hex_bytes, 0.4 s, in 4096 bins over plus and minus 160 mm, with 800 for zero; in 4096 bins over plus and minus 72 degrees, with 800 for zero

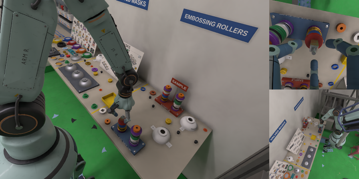R 5 541 427, 1 100 1, -38 -1 92, 55, tips 0 -36 146, 31 18 147, -31 18 146. Base. Camera 678, 7 65 76, 99 -11 0

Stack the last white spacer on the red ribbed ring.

8017F75FF8008008009C4800800800800800800800800800800800800
